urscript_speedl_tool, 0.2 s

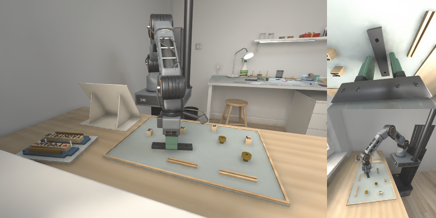R 25 281 465, 0 100 -1, -10 -1 -100, 40. Base. Camera 312, 0 33 94, 100 1 0

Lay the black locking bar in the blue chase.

speedl(in_tool([0.002, -0.001, 0.018, 0.00, 0.00, 0.00]), a=5)
rq_move(146)
set_base([0.000, 0.000, 0.00])
